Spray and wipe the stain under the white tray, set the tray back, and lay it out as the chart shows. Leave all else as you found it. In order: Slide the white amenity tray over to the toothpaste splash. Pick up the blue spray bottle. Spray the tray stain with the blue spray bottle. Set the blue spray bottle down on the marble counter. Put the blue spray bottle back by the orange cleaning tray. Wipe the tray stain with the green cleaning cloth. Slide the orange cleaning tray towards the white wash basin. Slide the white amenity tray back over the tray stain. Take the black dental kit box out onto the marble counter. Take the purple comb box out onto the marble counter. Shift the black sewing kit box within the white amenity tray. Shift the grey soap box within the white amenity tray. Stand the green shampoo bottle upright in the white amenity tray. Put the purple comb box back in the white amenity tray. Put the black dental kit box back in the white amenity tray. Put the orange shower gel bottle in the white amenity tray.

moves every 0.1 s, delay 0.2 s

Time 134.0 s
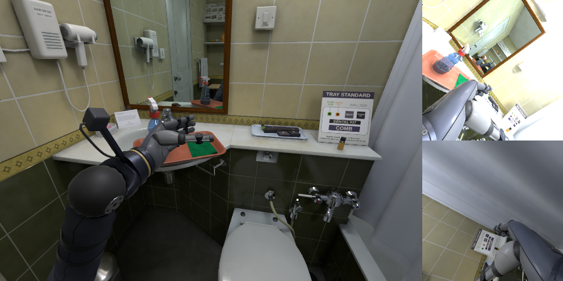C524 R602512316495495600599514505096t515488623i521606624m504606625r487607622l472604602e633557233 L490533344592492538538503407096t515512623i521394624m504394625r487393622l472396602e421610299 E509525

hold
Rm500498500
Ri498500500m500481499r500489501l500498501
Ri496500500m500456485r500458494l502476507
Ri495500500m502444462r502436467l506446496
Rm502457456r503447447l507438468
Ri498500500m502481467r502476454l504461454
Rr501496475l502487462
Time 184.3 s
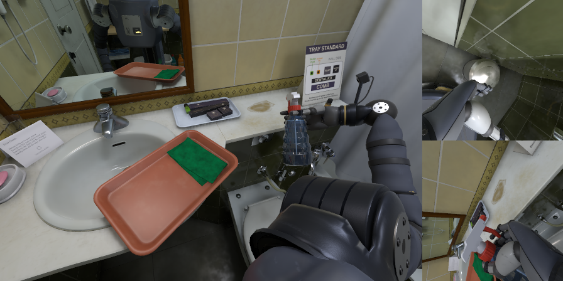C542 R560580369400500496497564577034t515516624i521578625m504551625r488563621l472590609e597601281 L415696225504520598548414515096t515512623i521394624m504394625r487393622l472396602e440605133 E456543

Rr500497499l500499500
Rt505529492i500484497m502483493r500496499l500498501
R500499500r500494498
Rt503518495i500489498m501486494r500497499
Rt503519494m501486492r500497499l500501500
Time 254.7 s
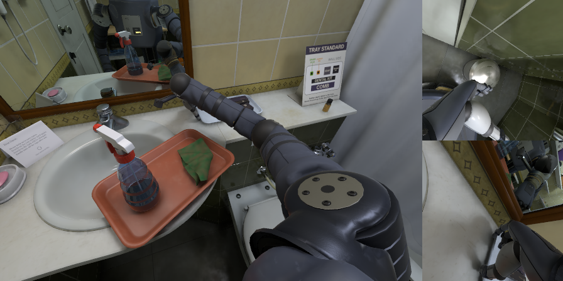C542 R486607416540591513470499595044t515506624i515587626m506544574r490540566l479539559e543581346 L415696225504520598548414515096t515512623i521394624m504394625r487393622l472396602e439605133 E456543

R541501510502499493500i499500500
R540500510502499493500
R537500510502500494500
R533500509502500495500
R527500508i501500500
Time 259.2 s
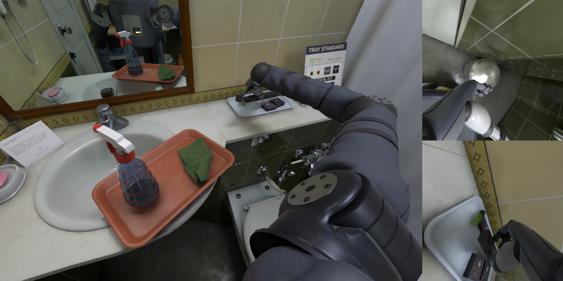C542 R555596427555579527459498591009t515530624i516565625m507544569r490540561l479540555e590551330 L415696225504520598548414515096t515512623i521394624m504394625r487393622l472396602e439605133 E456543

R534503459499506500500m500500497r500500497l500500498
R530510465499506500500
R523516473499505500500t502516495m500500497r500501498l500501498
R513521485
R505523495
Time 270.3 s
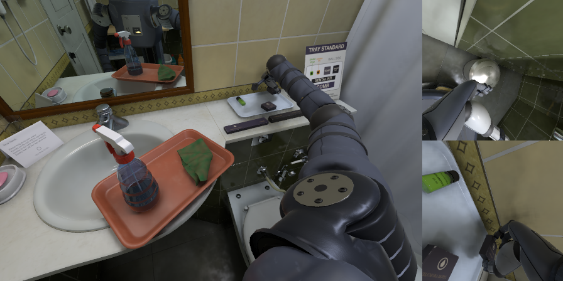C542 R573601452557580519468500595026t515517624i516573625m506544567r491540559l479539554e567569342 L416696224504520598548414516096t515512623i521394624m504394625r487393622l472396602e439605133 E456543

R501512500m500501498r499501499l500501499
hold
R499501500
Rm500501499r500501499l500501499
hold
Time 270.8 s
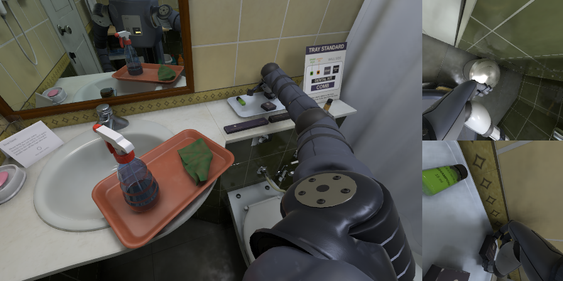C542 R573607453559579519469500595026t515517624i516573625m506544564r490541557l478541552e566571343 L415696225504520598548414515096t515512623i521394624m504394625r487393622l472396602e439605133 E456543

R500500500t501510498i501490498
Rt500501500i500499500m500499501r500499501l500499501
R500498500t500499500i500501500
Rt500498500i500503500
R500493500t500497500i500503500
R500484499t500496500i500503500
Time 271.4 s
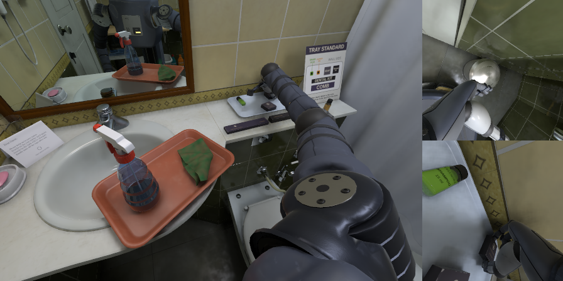C542 R573607453559579519469500595029t515515624i516575625m506544564r490541557l478541552e566571343 L415696225504520598548414515096t515512623i521394624m504394625r487393622l472396602e439605133 E456543

R500478496502504505500t500493500i500507500m500500502r500500502l501500502
R499480490505511513500i500508500m500500506r500500504l501498503
R499486484507518520500t500497500m500499507r500499503l501499505
R499491480509522526500m500499507r500500502
R499494478510524528500i499501500m500500505r500500502l500500503
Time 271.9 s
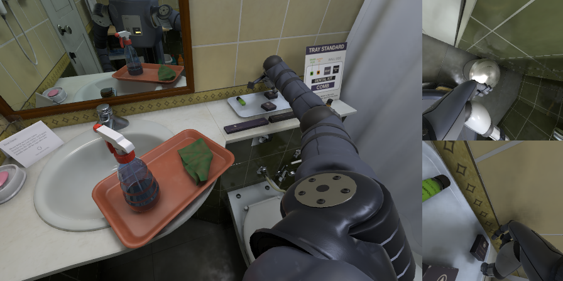C542 R572599450550585517481491598040t515508624i516583625m506544567r490541560l479539554e573568340 L415696225504520598548414515096t515512623i521394624m504394625r487393622l472396602e439605133 E456543

R499495478510524528500r500500502e534481481
R498496479510523527500r500500502l500500502e535459480
R497498479509522526500m500500501r500500502e528437483
R497499479508521526500r500500502e516431486
R498500478509523528500r500500502e508442487
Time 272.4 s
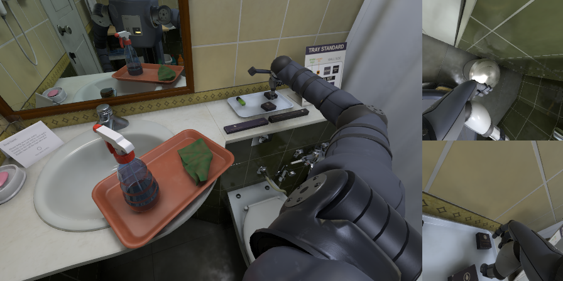C542 R570596439512597523532475591041t515508624i515585625m506544574r490540563l478539558e590551330 L415696225504520598548414515096t515512623i521394624m504394625r487393622l472396602e439605133 E456543

R499502476510525530500r500500502
R499503476509524529500
R499503478508522526500
R498502484507517520500
R498502489504511513500
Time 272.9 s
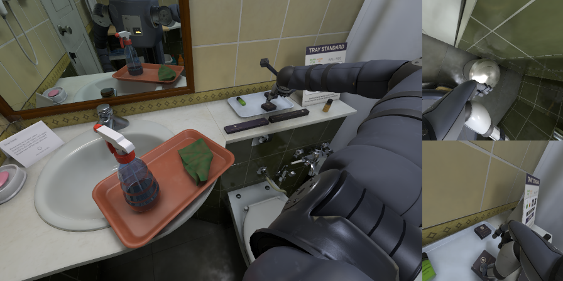C542 R567597427477587543576489564041t515508624i515585625m506543574r490540566l478539559e594530322 L415696225504520598548414515096t515512623i521394624m504394625r487393622l472396602e439605133 E456543

R499501494502506508500
R500500497501503504500
hold
hold
R499500500500500500500
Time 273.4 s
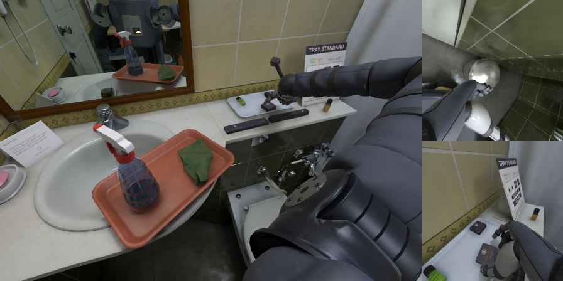C542 R566597423469579553586500550041t515508624i515585625m506543574r490540566l478539559e595528320 L415696225504520598548414515096t515512623i521394624m504394625r487393622l472396602e439605133 E456543

hold
hold
R499505503
R497512507
R497517507500501500500
R497517505t500502500i500498500
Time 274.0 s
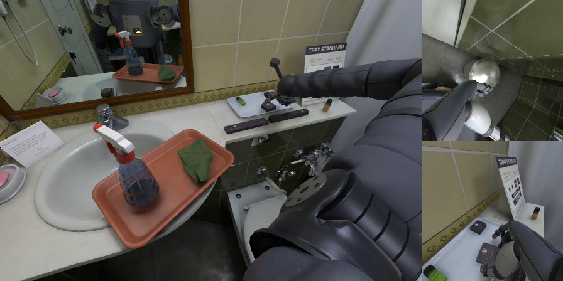C542 R565600424469579553586500550041t515508624i515585625m506543574r490540566l478539559e595531322 L415696225504520598548414515096t515512623i521394624m504394625r487393622l472396602e439605133 E456543

R498515503t500505500i500495500
R499513501
R500508501t500504500i500495500
R500503501t500503500i500495500
Rt500503500i500495500
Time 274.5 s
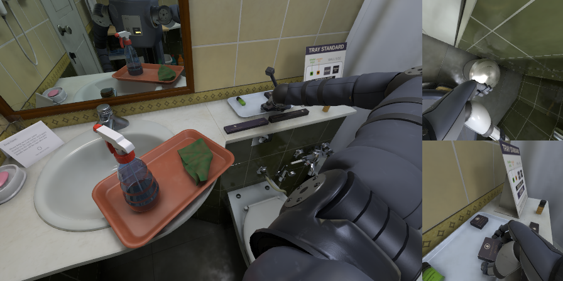C542 R565607426469579553587500550034t515513624i515580625m506543574r490540566l478539559e594537325 L415696225504520598548414515096t515512623i521394624m504394625r487393622l472396602e439605133 E456543

Rt500504500i500495500
Rt500502500i500497500
Rt501509499i501491499m500500498r500500498l501500499
Rt501516498i502484497m500500497r500500497l501500497
Rt501517497i502483496m500500497
Rt501519497i502481496m500500497r500500497
Rm500500497r500500497l500500498
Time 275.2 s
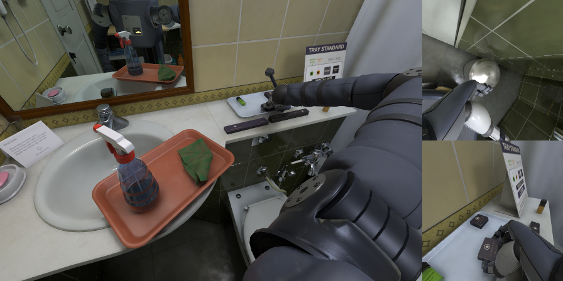C542 R564607426470579553587500550030t515515624i515576625m506544572r490540564l479539557e594537325 L415696225504520598548414515096t515512623i521394624m504394625r487393622l472396602e439605133 E456543

Ri502482497m500500497l500500498
R500499500m500500497r500500497l500501498
R500490500
R500479501m500500497r500501497l500501498
R495476513501504500500
R490480529501508500500m500500497r500501498l500501498
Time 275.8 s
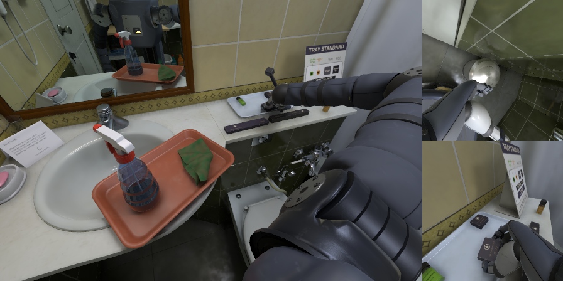C542 R564605426470579553587500550030t515515624i515576625m506544567r490540559l479540554e594535324 L415696225504520598548414515096t515512623i521394624m504394625r487393622l472396602e439605133 E456543

R487492540500511500500
R487501544500513500500m500501498r499501499
R488512533500510500500
R491520517501506500500
R497519506t502519497r500501499l500500499
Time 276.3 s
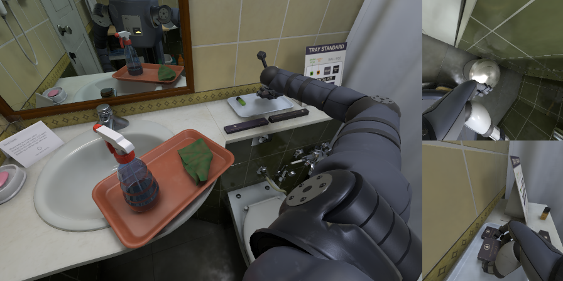C542 R559599444478579557594501534030t515515624i515576625m506544563r490542557l478541552e580565336 L415696224504520598548414516096t515512623i521394624m504394625r487393622l472396602e439605133 E456543

R500516502
R501510501
R500504500
hold
hold
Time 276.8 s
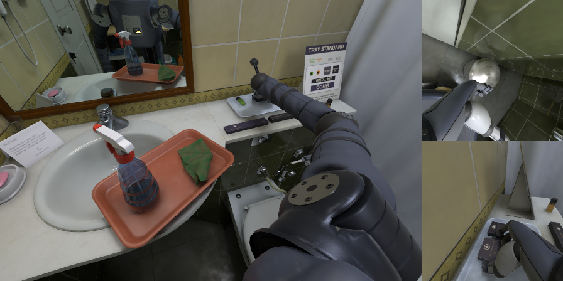C542 R558607447481578559595500531030t515515624i515576625m506545563r490542556l478541551e577570337 L415696225504520598548414515096t515512623i521394624m504394625r487393622l472396602e439605133 E456543

R500499500t501517497i502484497
Rt501508499i501493499
R500498500t500499500i500501500
R500496500t500498500i500502500
R499487499t500497500i500503500
R496478497499500500500t500504500i500497500m500499511r500498510l501498509
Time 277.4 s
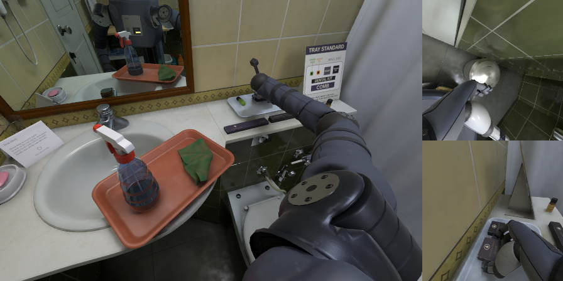C542 R559607447481578559595500531032t515514624i515577625m506545563r490542556l478541551e577570337 L415696225504520598548414515096t515512623i521394624m504394625r487393622l472396602e439605133 E456543

R485477490498498499500t501512499i501490499m500499509r500498508l501498507
R473481481496496498500t501518498i502483498m500500504r500499504l501499504
R464489475495495498500t500502500i500498500m500500504r500500503l500500503
R462495473494495498500t499498500i499501500m500500503
R469500479495496498500t499503500i499497500m500500502r500500501l500500501
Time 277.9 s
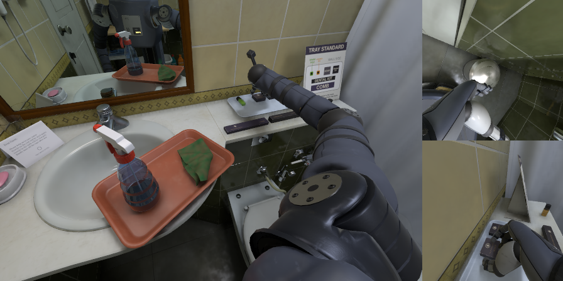C542 R550597441480581555594500535015t516525623i517566624m506544570r490541563l479540557e578567337 L415696225504520598548414515096t515512623i521394624m504394625r487393622l472396602e439605133 E456543

R479501486497497499500t499501500i499501500m500500501r500500501l500500501
R489501492498498500500t500504500i500496500l501500500
R495501496t500498501i500504501m500500501l500500501
hold
R499500500
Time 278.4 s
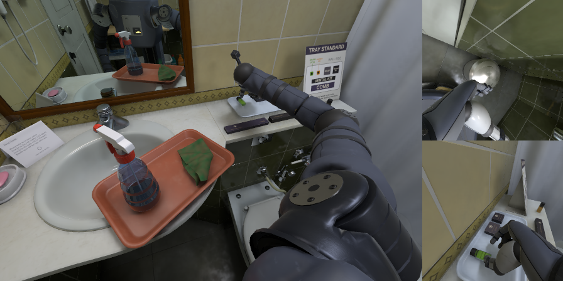C542 R538597432479585549592500540015t515525624i515568625m506543574r490540566l479539560e576569338 L415696225504520598548414515096t515512623i521394624m504394625r487393622l472396602e439605133 E456543

Rt500499500
hold
R499501500
R497507504
R495514508
R494517509500501500500e489508504
R495516509t500505500i499495500e489505505
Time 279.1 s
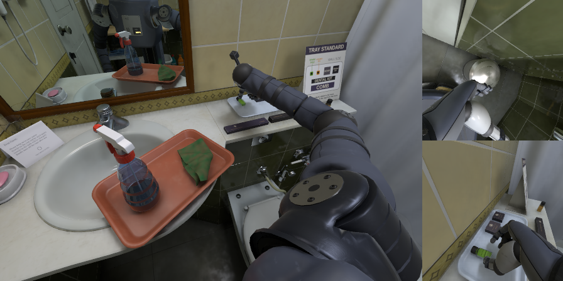C542 R537599433479585548592500540019t515523624i516570626m506543574r490540566l478539560e574571339 L415696225504520598548414515096t515512623i521394624m504394625r487393622l472396602e439605133 E456543

R496514508i499494500e491506503
R497512506t500505500i500494500
R498507504t500504500i501493500
Rt500504500i501493500
Rt500504500i500493500
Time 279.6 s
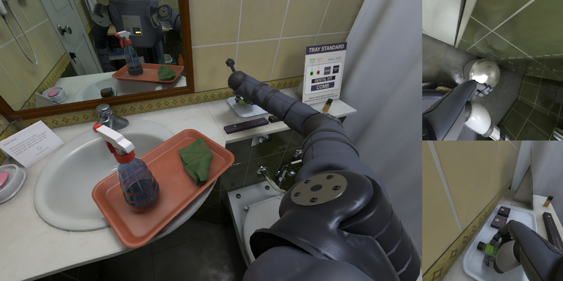C542 R535607438479585549592500539011t515528624i515565626m506543574r490540566l478539560e570574340 L415696225504520598548414515096t515512623i521394624m504394625r487393622l472396602e439605133 E456543

Rt500502499i500496498
R501500499500499500500t501507498i501492497m500500498r500500498l501500498
R502496498500493500500t501513496i502488495m500500497r500500497
R503492497500485500500t501514496i502488496l501500497
R505493495500474500500t501514496i502488496m500500497r500500497l501500497
